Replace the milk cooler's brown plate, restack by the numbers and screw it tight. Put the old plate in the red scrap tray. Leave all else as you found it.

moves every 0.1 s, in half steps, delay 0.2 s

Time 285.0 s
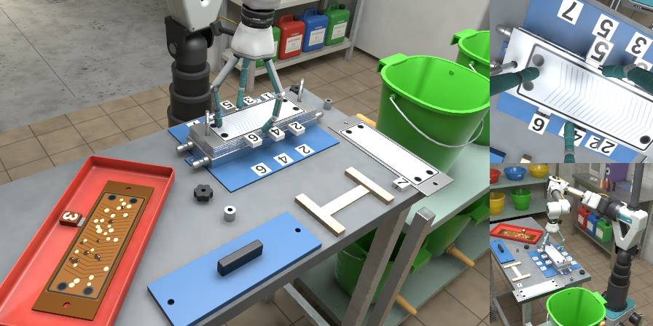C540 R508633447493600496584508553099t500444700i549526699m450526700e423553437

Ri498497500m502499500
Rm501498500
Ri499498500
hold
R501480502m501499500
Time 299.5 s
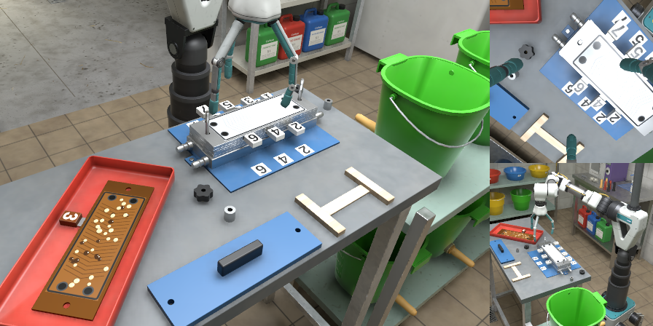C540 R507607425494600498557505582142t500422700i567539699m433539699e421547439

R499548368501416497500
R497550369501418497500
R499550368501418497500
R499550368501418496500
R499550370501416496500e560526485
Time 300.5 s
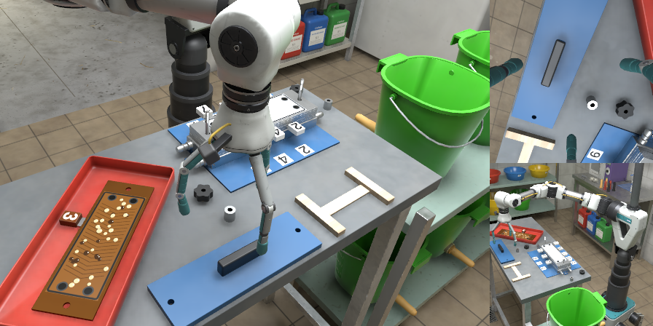C540 R506629371499600501447499585142t500422700i567539699m433539699e437558434

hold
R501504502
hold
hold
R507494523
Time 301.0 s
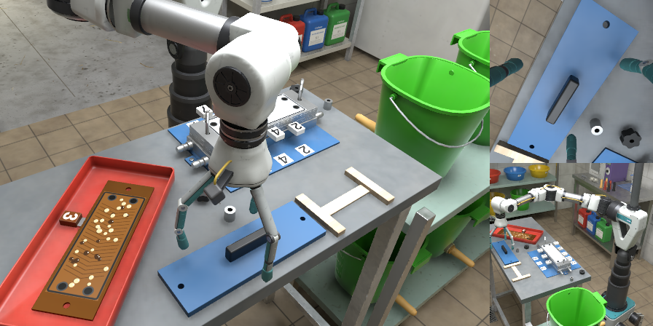C540 R506637366500600500440500580142t500422700i567539699m433539699e441563433

R514492539
R517494547
R515500541500498500500
R510504526
Re503498501
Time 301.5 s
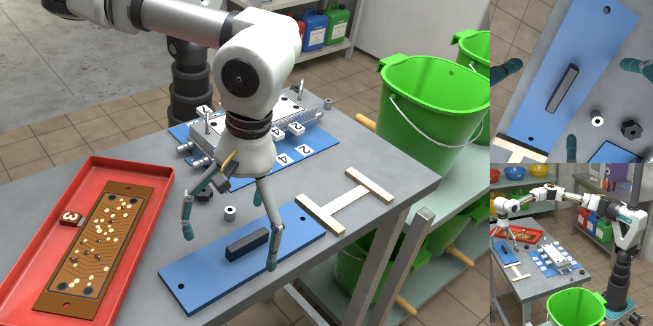C540 R508636371500600500440500580142t500422700i567539699m433539699e439562433

hold
hold
hold
hold
R499516503
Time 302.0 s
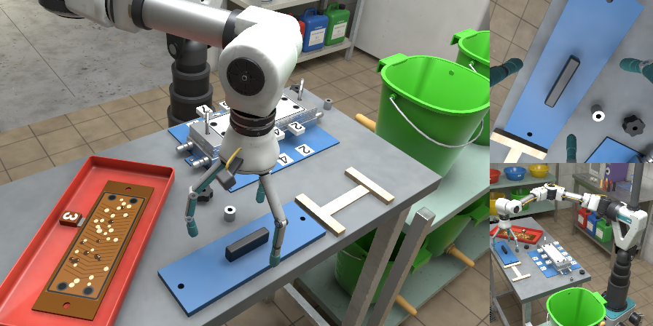C540 R509637373500600500439500579142t500422700i567539699m433539699e438562433

R499532504
R499538504
R499532503
R499524503
R499520504498500501500
R499514504
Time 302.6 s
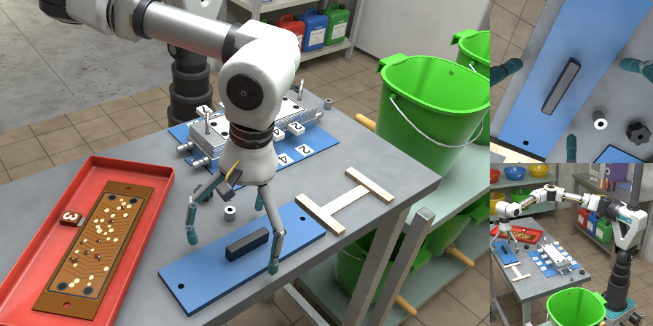C540 R509643373500600500439500579142t500422700i567539699m433539699e438564433

hold
hold
Rt500503500i497498500m503498500
Rt500508500i493496500m508495500
Rt500512500i489494500m511494500
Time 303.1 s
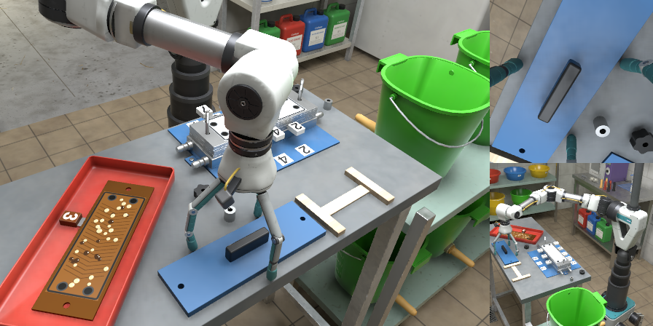C540 R509646373500600500439500579142t500422700i567539699m433539699e438565433

Rt500512500i489494500m511494500
Rt500512500i489494500m511494500
Rt500499500i489493500m501499500
Ri490493500
Ri490492500
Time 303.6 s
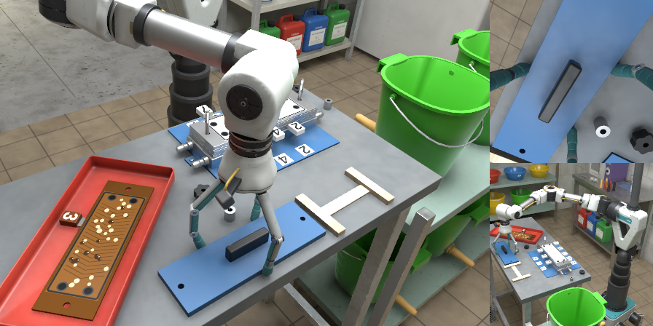C540 R509646373500600500439500579115t500434699i554533699m447533699e438565433

Ri490492500
Ri491492500m499500500
Rt500507500i496494500m507495500
Rt500522500i481485498m525485499
Rt500536499i466476493m541476495
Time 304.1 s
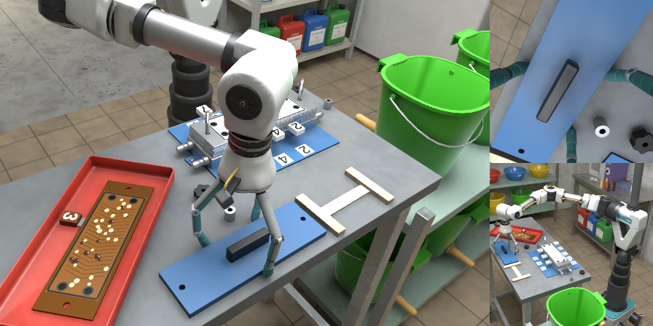C540 R509646373500600500439500579112t500430699i545529699m445532699e438565433

Rt500541497i460472490m538474493
Rt500549494i467468489m527471492
Rt500545495i481466491m512470494
Ri488464493m509468495
Rt500545496i490463493m508467495
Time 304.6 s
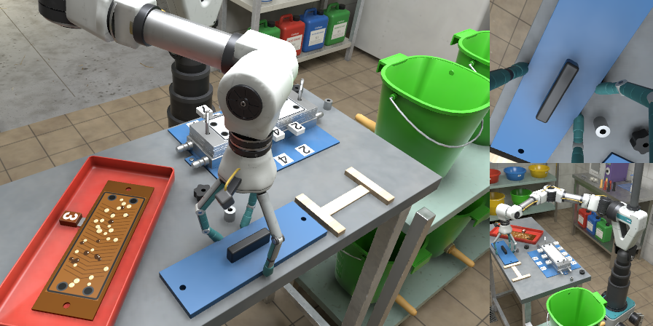C540 R509646373500600500439500579083t500432699i523528697m472529698e438565433

Ri492463493m507468495
Ri494464493m506468495
R499496504i495463493m504468495
Ri497462494m503468495
Ri499462494m501468495
hold
R498494507
hold
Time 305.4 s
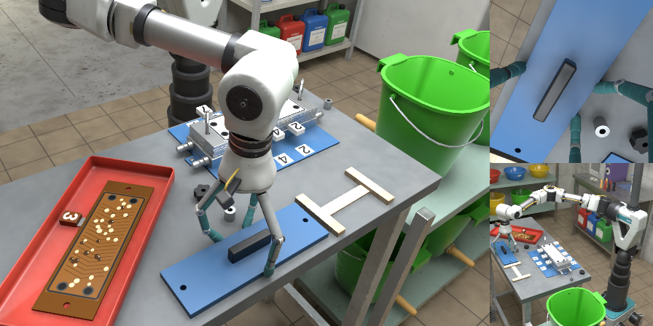C540 R509646374500600500439500579083t500429698i523525697m469525698e438565433

hold
hold
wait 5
R499494504
R499492504
hold
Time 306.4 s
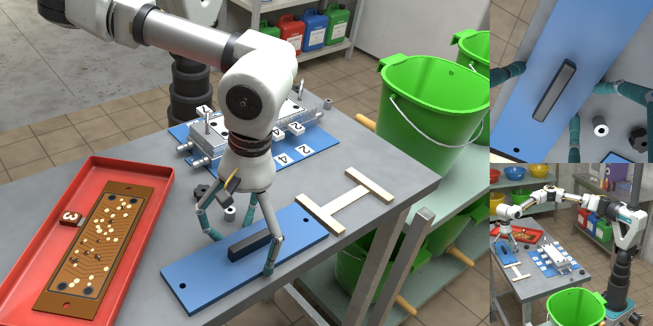C540 R509646374500600500439500579083t500429698i522525697m468524698e437565433

hold
R499474504
R498452507
R500430519e491472505
R502420539e485468505
R502420575
R503430604i501463494m504469495
R501440625
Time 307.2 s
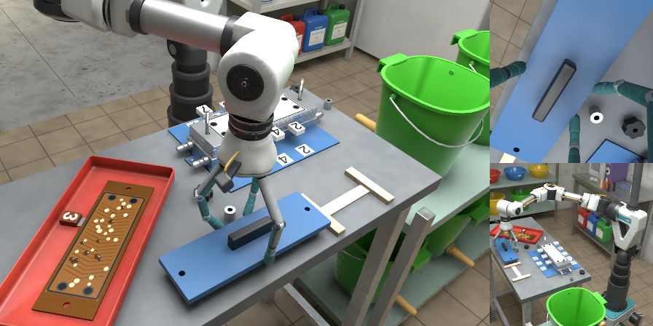C540 R509638376500600500439500579083t500429698i522525697m468524698e435562433

R503444635
R503446637
R503446637e465486509
R503448637500498500500e468484510
R503448637e476480510
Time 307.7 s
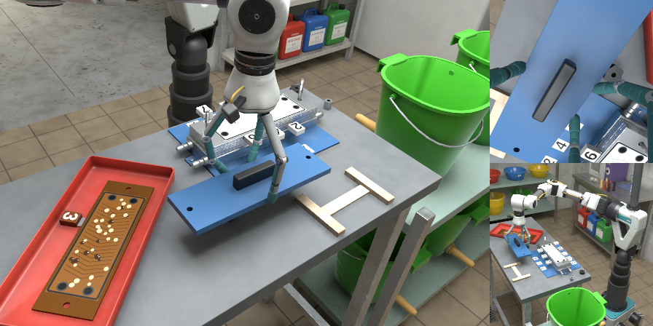C540 R510627399500600499439500579083t500429698i522525697m468524698e425558435

R504450639e480482508
R503450637e490480507
R503448637e496474508
R503448637e500474506
R504454635502498499500e506470506
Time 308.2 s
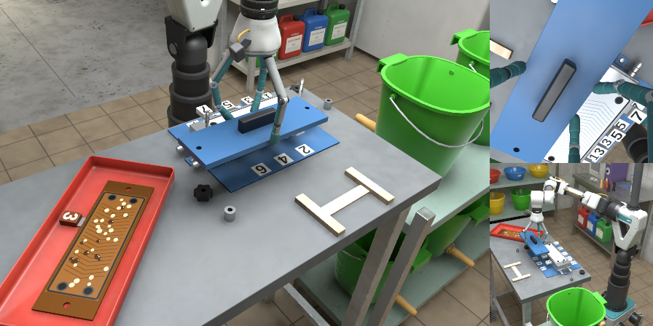C540 R511618427500600499438500579083t500429698i522525697m468524698e420554437

R503466629e508472506
R502494600e509488501
R499520565e502502499
R499526532
hold
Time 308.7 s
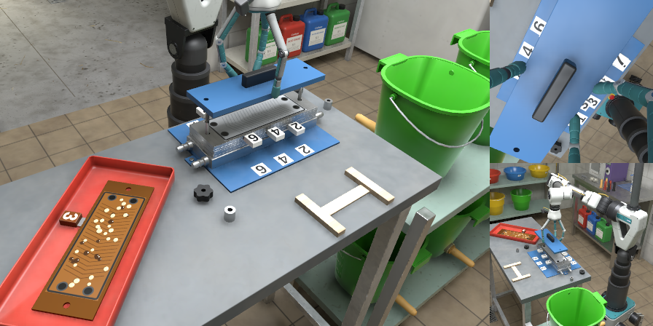C540 R512611453500600500438500578083t500429698i522525697m468524698e422548438

R500502506499500498500
hold
hold
hold
hold
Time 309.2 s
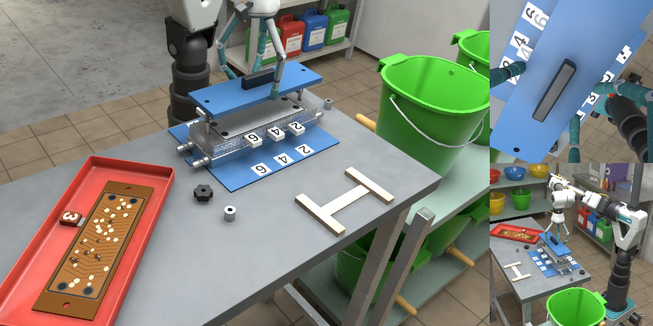C540 R512616457500600500438500578083t500429698i522525697m468524698e423549438

hold
R501494502
hold
Ri501463495m505468495
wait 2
R501496504
R502502506
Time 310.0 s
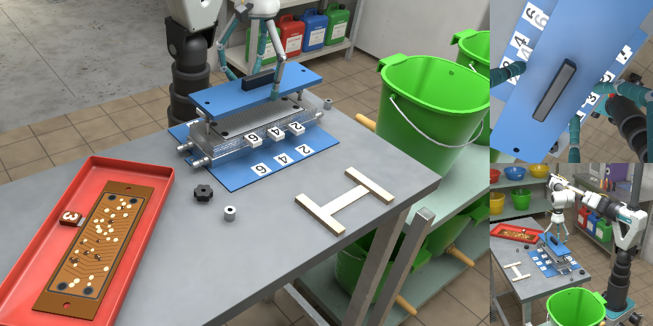C540 R512616456500600500438500578083t500429698i522525698m468524699e423549438

R502506506
R502508506
R501504504
hold
hold
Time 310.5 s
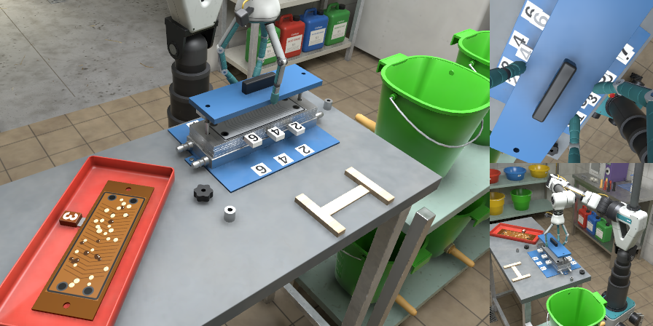C540 R512618457500600500438500578083t500429698i522525698m468524699e423550438

hold
R499508504
R499526504
R499546504
R499554504
R499550504
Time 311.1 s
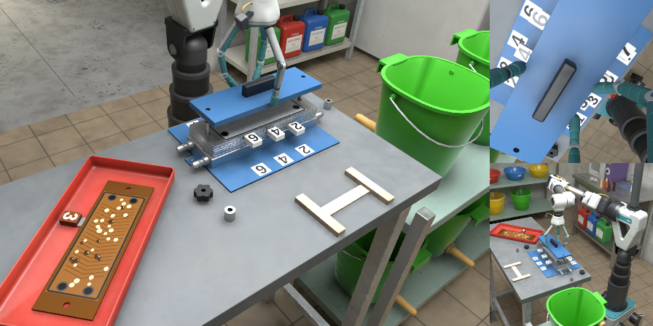C540 R512621457500600500438500578083t500429698i522525698m468524699e423551437

R499538504e495518497
R499520504e494508500
R501508504t500537499i498475496m509481496
R501500502t500512501i499493499m502493499
R503498501t500499500i500501500m499500500
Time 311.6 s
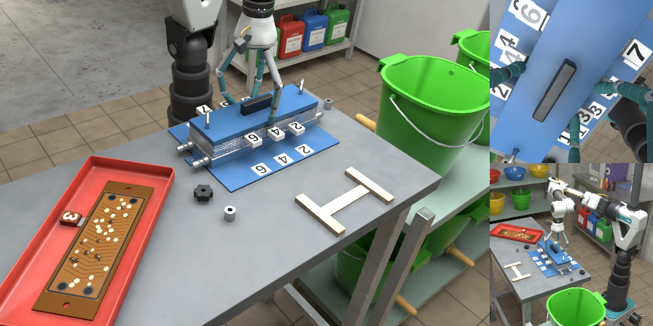C540 R512631457500600500438499578083t500429698i522525698m468524699e423555436

Rt500499500i501501500m498500500
R502496499t500498500i502500500m497500500
Rt500498500i503500500m497500500
Rt500496501i509501501m492502501
Rt500493501i522506501m479506501
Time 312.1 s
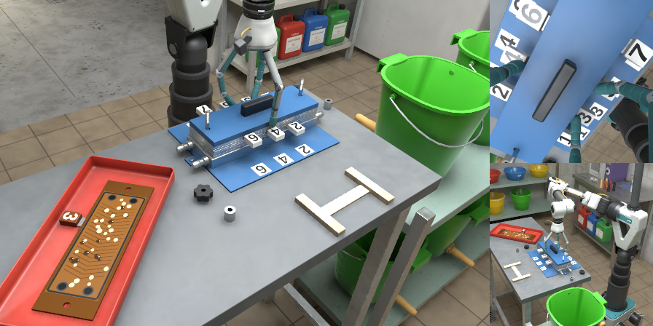C540 R512631456500600500438500578089t500426698i523528698m467527698e423555436

Rt500490501i536512501m467511500
Rt500487501i545512498m471511499
Rt500492501i525506500m486506500
Rt500498500i507500500m498501500
R499486504t500504500i499498501m503499501
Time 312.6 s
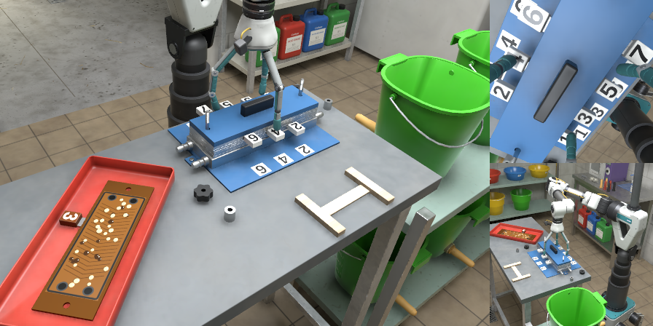C540 R513631456500600500438500578149t500411699i566540699m433538699e423555436

R499466504t500505500i498498501
R506440506t500504500i495496500m505498500
R517420514500502500500t500508500i490494500m509495500
R524422518500508500500t500512500i490494500m510494500
R527438521500520500500t500512500i489494500m510494500e527462506
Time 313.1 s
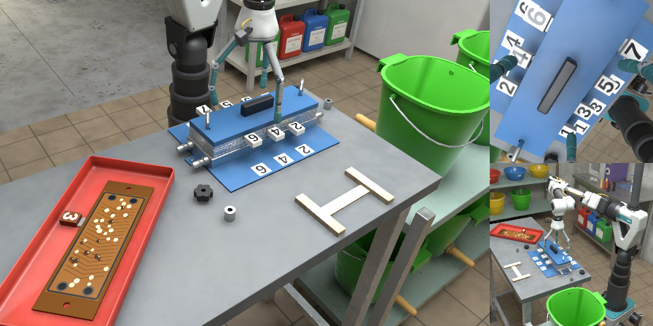C540 R513626456500600500438500578141t500416699i564537699m436537700e423554437

R527460521501528502500t500512500i489494500m510494500
R527474521500534500500t500512500i490494500m510494500
R531484524500536500500t500512500i489494500m510494500
R535488525500536500500t500512500i489494500m510494500
R537490526500536500500t500512500i490494500m510494500
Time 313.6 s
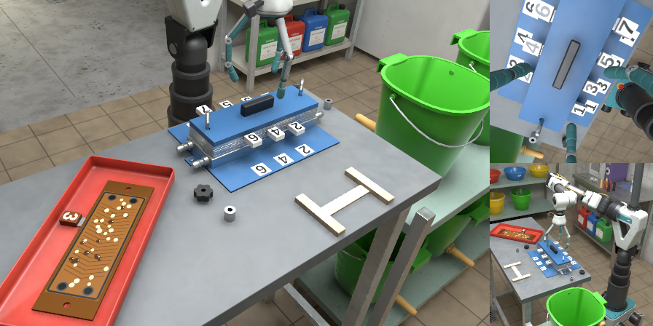C540 R519616460500600500451500587102t500436699i547527699m453527700e430546438

R540492527500536500500t500512500i490494500m510494500
R541496529500536500500t500512500i490494500m510494500
R541496529500538500500t500512500i490494500m510494500e540478506
R541496529500538500500t500512500i490494500m511494500
R541496529500538500500t500512500i490494500m511494500
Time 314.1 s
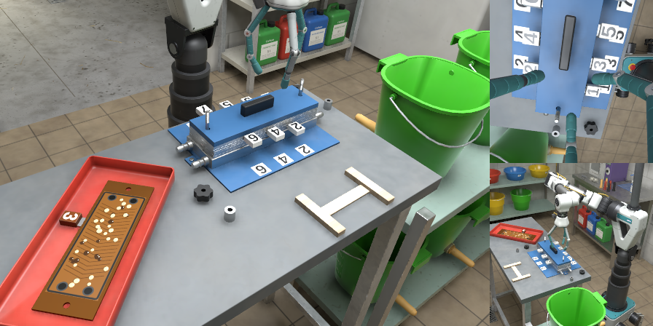C540 R526614465500600500475500597065t500455699i531518699m468518700e438543438

R541496529500536500500t500512500i496498500m505497500
R541498529500536500500t500512500i496498500m504497500
R541498529499536498500t500503499i495497499m505497499
R541496529499536498500t500511497i481489494m520489494
R541496529499536498500t500503500i499500500m501500500
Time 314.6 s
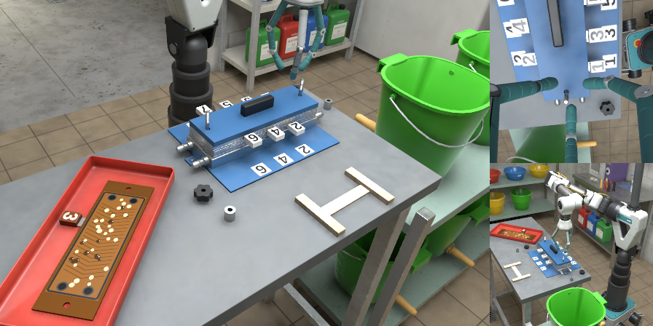C540 R535614470499600500502500600036t500475699i521512699m479512700e448538440

R541496529500536500500t500512497i490494496m511494496e542482514
R541496529500538500500t500498502i510506503m490506503e543482516
R541496529500538500500e541482517
R541498529500536500500e541484517
R538500528500536500500
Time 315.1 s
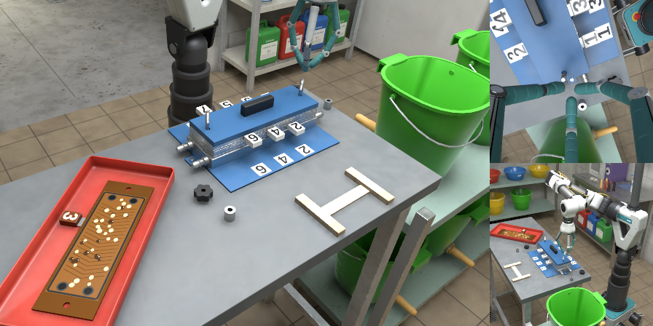C540 R543614475500600500528500596019t500482698i513507697m488507697e458534443

R537502526500536500500
R535504525500536500500
R532506523499536498500
R530510522499536498500
R528512523499536498500
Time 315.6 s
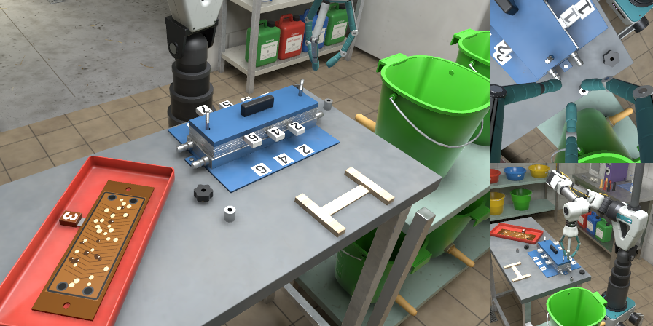C540 R551614480499600500551500586030t500478700i519511699m482511699e467531446

R526514521500538500500
R527524521500534500500e531498513
R532542523500526500500e540506513
R532562523500516500500e545518509
R530580522e544534501
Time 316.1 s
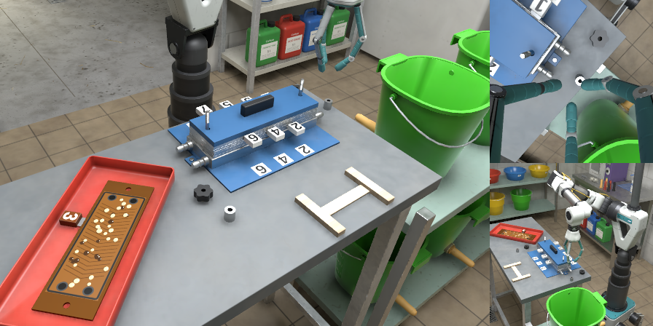C540 R557618484500600500572500570030t500478700i519511699m482511699e473530449

R519582515e534538496
R509570510
R504548505
R499526504
hold
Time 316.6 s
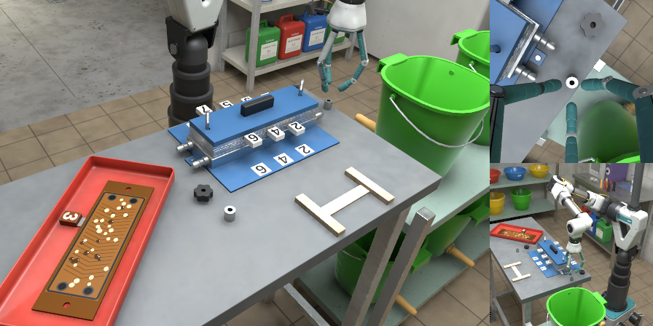C540 R562633487499600500575500566030t500478700i519511699m482511699e482535450

hold
hold
hold
R501518504
R501536504t500503500i499499500m502499500
R501548504t500505500i497498500m504498500
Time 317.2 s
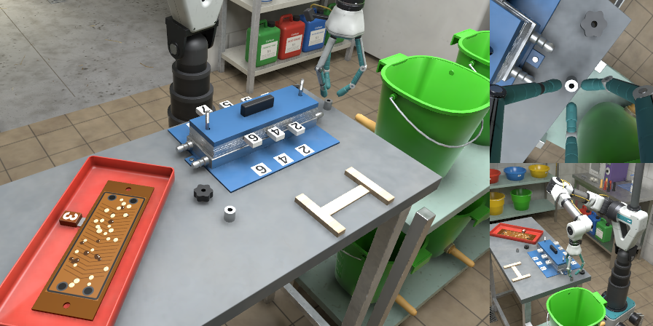C540 R562636487500600500575500566030t500478700i519511699m482511699e483537449

R501546502t500505500
R499532503t500505500i497498500m504498500
Rt500505500i497498500m503498500
Rt500505500i497498500m503498500
Rt500505500i497498500m504498500
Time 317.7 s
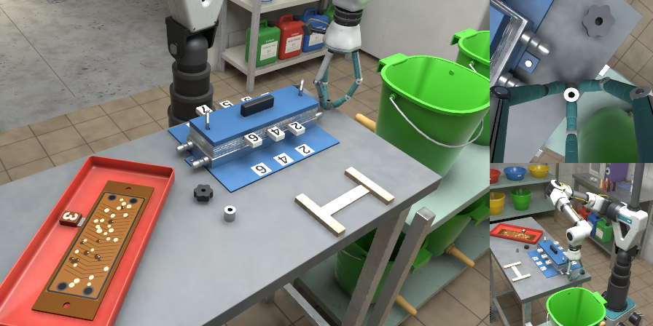C540 R562644487499600500575500566020t500485700i515509699m486508699e485541448

Rt500501500i499500500m501499500
Rt500505498i493496498m506496498
Rt500509496i487493495m512493495
Rt500512495i484490493m516491493
R501488504e497488503
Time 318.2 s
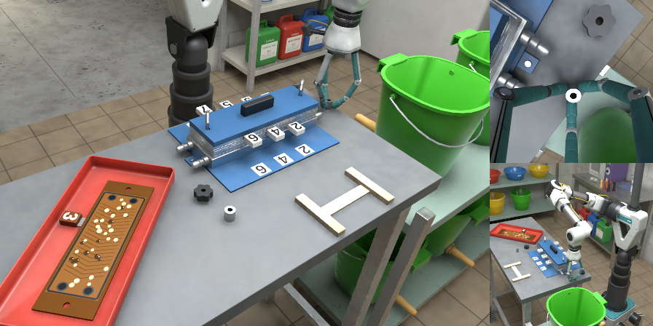C540 R562645487500600500575500566015t500488699i514508699m488507700e485541448

R501470504m515492494e493482504
R501448504
R499432504i485491494m515493494
R498420501
R496416499
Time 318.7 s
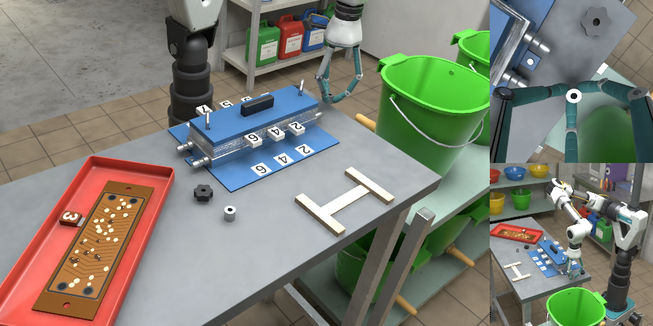C540 R562640487500600500575500566013t500489699i513508699m489507699e484539449

R492416496e470462505
R484418490
R466422477
R444426461
R424434444
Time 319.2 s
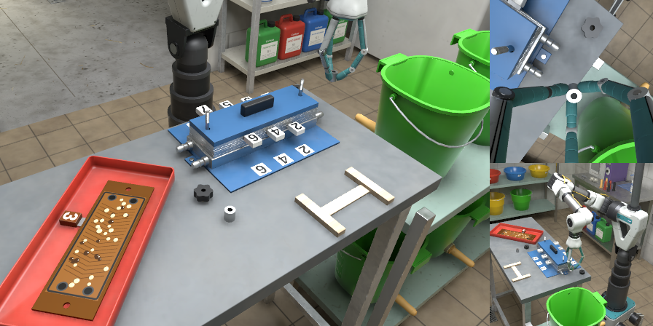C540 R560623486500600500575500566013t500490698i513508699m489507699e479532450

R410444434e388494470
R413466437e397502473
R433498452
R458516471
R481518487t500509497m515494494
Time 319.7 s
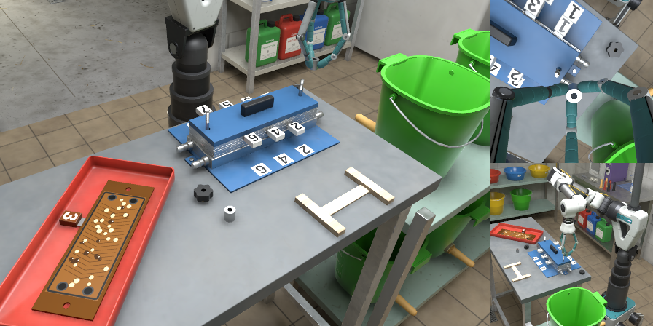C540 R545612474500600501575499566013t500490698i513508699m489507699e460529446

hold
hold
R499498504
hold
hold
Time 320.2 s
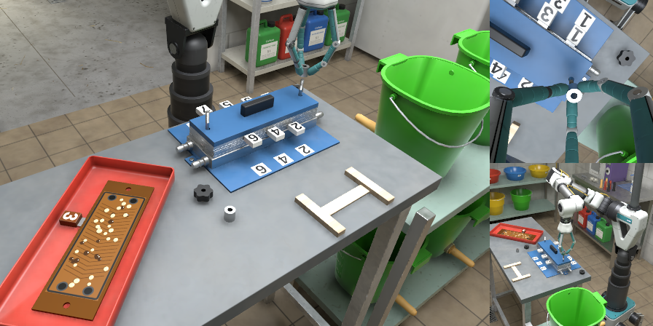C540 R541615471500600500575500566013t500490699i514508699m489507699e455531444

R500498500
R499498496
hold
hold
hold
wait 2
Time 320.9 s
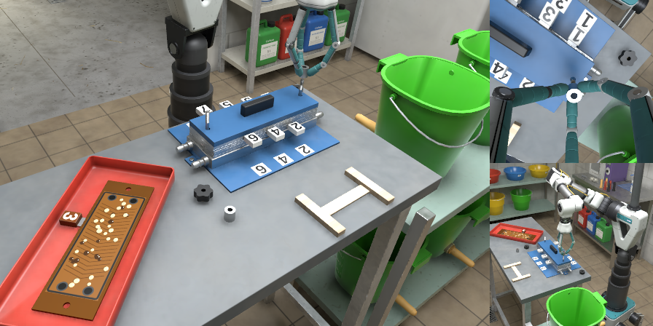C540 R541615470500600500575500566013t500490699i514508699m489507699e454531444

R501500504
R499504504
R499508504
R499512503
R501512502
R501512502
R499512504i484491493m515494494
R499512504
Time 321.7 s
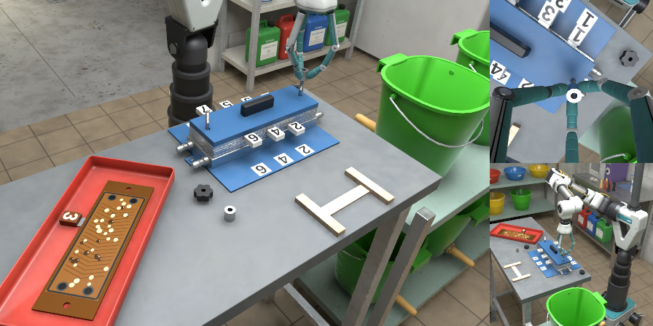C540 R541617470500600500575500566013t500490699i514508699m489507699e454532443

R499514504
R501512502
R501512502
R501512502
R499512504
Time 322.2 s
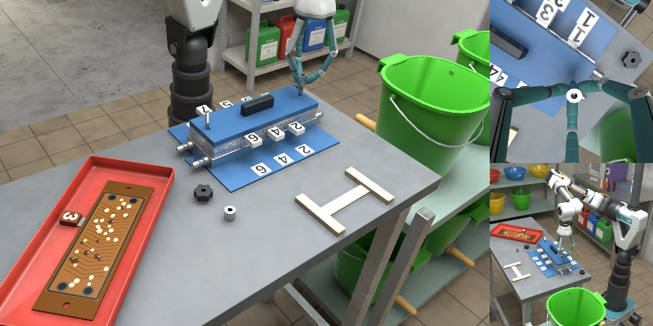C540 R541620470500600500575500566013t500490699i514508699m489508699e455533443

R499512504
R499512504i483492493
R501512502
R501514502e499504498
R501512502t501508498
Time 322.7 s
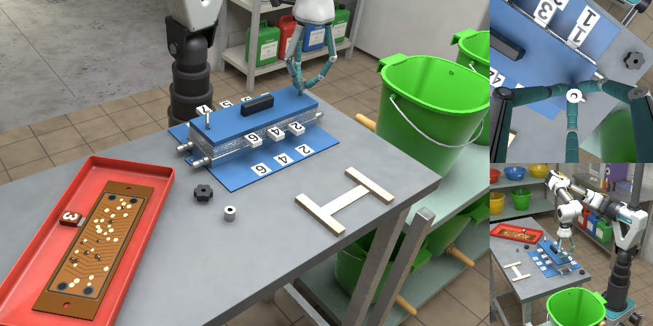C540 R541623471500600500575500566013t500490699i514508699m489508699e455535442

R499512504
R499512504t500506498i487494495m511495496
Rt500502499i496498499m504499499
Rt500500499i501500500m500501500
Rt500499500i501501500m499501500
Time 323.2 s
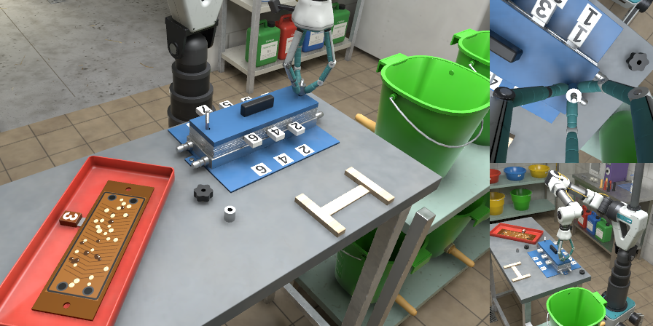C540 R541626470500600500575500566014t500489699i514508699m489507699e456535442

Rt500498500i501501500m498501500
Rt500498500i501501500
Rt500493500i505503500m495502500
Rt500492500
Ri503501500m496502500
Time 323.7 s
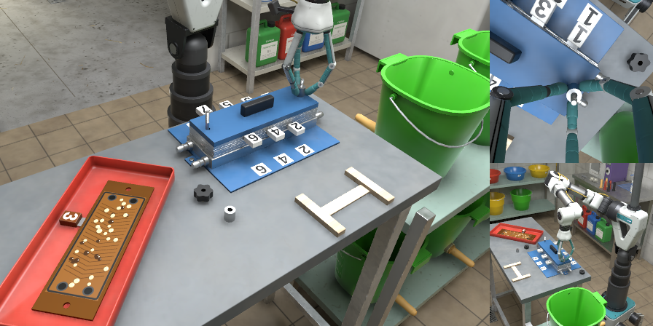C540 R541627470500600500575500566019t500487699i516509699m487509699e456536442

Ri499499500m498501500
Ri499499500
hold
Rm499500500
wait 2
R501468502t500494500i505503500m495502500
R499438504500496500500
R500420515500478500500
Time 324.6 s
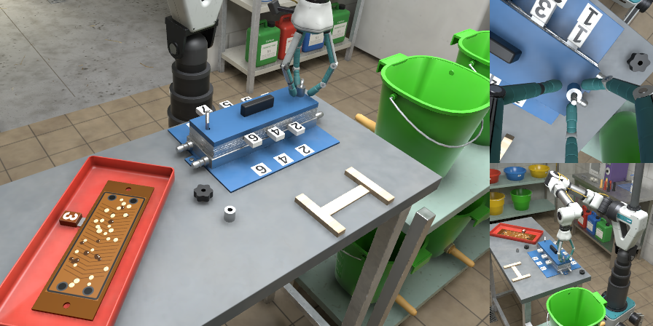C540 R541627470500600500575500566030t500479699i519511699m481511699e456536442

R500426527500454500500e495478510
R503448535500422500500e503494503
R503472537500398500500e510506499
R504490539500382500500e515518493
R504500541500378500500e518526490
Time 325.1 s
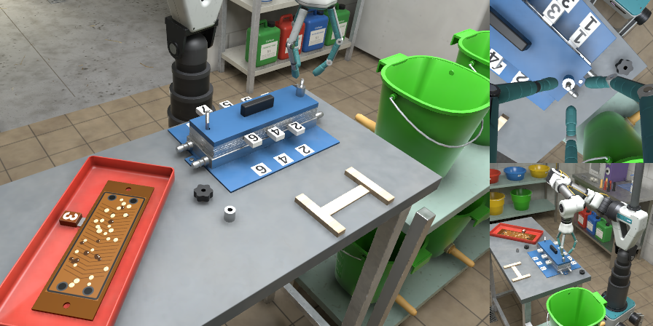C540 R541615473500600500559500581042t500473699i524514699m476513699e455532443

R505504542500376500500e520528490
R504506545500376500500e522528491
R504508545500374500500e522528491
R502508546500374500500e525530492
R504508545499374498500e523530493
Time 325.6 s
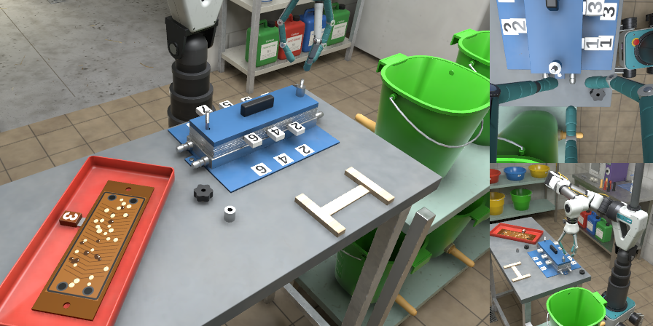C540 R542614481500600500478500598042t500473699i524514699m476513699e459536442

R504508545499374498500e523530493
R503510543500376500500e525534492
R502510541500376500500e525532494
R503516537500376500500e524532495
R503518535500374500500
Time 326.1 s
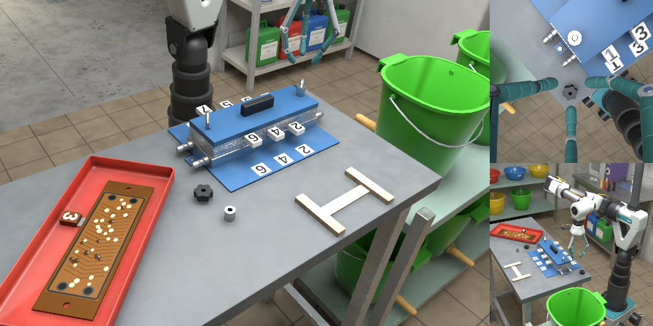C540 R543616490500600500410500544042t500473699i524514699m476513699e465541441

R501518531500374500500
R501524531500380500500e523544493
R503548535500406500500e525544494
R502574539500438500500e529546497
R502586533500468500500
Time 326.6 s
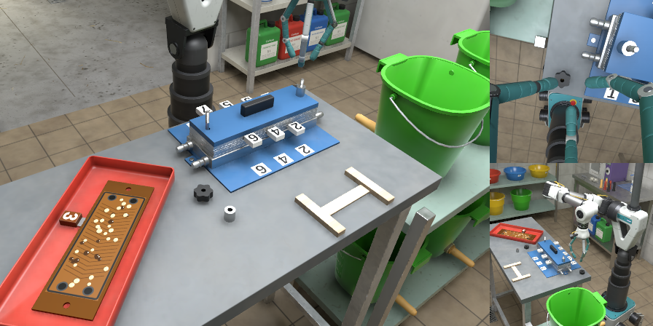C540 R543620496500600500409500459042t500473699i524514699m476513699e471548440

R503576522
R500552513
hold
hold
hold
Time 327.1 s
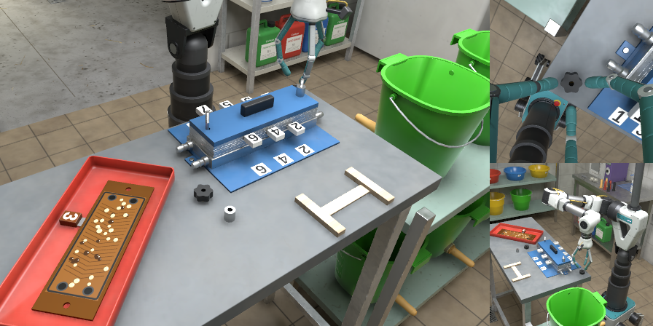C540 R544635501500600500424500435042t500473699i524514699m476513699e477557440

hold
R501518502500498500500
R501538504t500501500i498499500m502499500
R501550504t500507500i493496500m507496500
R501548504500498500500t500510500i490494500m510495500
